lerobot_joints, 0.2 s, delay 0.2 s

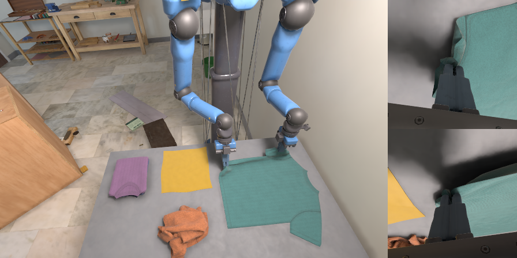R joints -35 -18 116 -13 -79 36, 370 -74 856, 40 1 -92, 0 100 1, 3. L joints 0 -16 122 0 -105 -90, 332 213 878, 0 0 -100, 100 -1 0, 2. Torso joints 747. Base. Camera 847 -215 1643, -68 0 -73, 7 100 -6
{"right_j1.pos": -34.9, "right_j2.pos": -17.6, "right_j3.pos": 115.6, "right_j4.pos": -13.2, "right_j5.pos": -78.5, "right_j6.pos": 35.6, "right_grip.pos": 4, "left_j1.pos": -0.4, "left_j2.pos": -16.1, "left_j3.pos": 121.7, "left_j4.pos": 0.1, "left_j5.pos": -105.3, "left_j6.pos": -90.0, "left_grip.pos": 3, "t1.pos": 746.6, "forward.pos": 0.0, "left.pos": 0.0, "turn_left.pos": 0.0}

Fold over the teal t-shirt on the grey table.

{"right_j1.pos": -28.2, "right_j2.pos": -9.0, "right_j3.pos": 112.4, "right_j4.pos": -6.4, "right_j5.pos": -90.9, "right_j6.pos": 27.6, "right_grip.pos": 5, "left_j1.pos": -0.5, "left_j2.pos": -7.7, "left_j3.pos": 117.7, "left_j4.pos": 0.1, "left_j5.pos": -110.5, "left_j6.pos": -89.9, "left_grip.pos": 5, "t1.pos": 746.6, "forward.pos": 0.1, "left.pos": 0.0, "turn_left.pos": 0.0}
